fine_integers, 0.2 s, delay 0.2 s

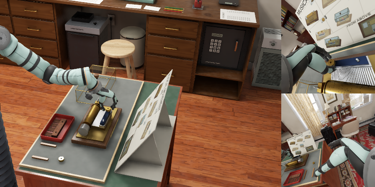R 411 -136 1079, -5 91 -41, 99 0 -10, 81, tips 13 -10 103, 18 89 104, 3 90 105. L 491 465 903, 1 -1 -100, -56 -83 0, 27, tips 13 -19 104, 18 -59 106, 3 -59 105. Base. Camera 1328 -486 1894, -46 67 -58, 81 59 4
41082,-13586,107902,-15394,-14485,-8821,8060,1261,-1034,10330,1782,8898,10428,339,8962,10528,49050,46487,90321,30013,-9125,265,2728,1315,-1924,10441,1819,-5935,10568,310,-5889,10481,0,0,0

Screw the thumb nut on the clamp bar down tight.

41152,-13625,107885,-15380,-14482,-8831,8060,1258,-1031,10331,1785,8896,10429,337,8961,10529,49145,46637,90155,31010,5177,169,2718,1309,-1876,10459,1817,-5939,10566,308,-5824,10488,0,-1,-2
